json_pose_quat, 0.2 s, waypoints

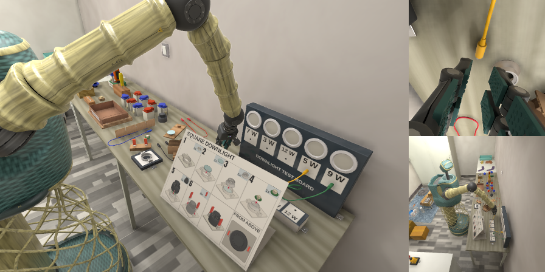R 806 -196 78, 12 37 -92, -95 31 0, 24. Base. Camera 203 -853 685, 51 68 -53, 81 -58 4
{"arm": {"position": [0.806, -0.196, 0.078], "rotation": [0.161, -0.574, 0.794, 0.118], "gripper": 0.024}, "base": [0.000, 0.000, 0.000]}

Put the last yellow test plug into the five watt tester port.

{"arm": {"position": [0.810, -0.196, 0.037], "rotation": [0.170, -0.600, 0.770, 0.136], "gripper": 0.020}, "base": [0.000, 0.000, 0.001]}
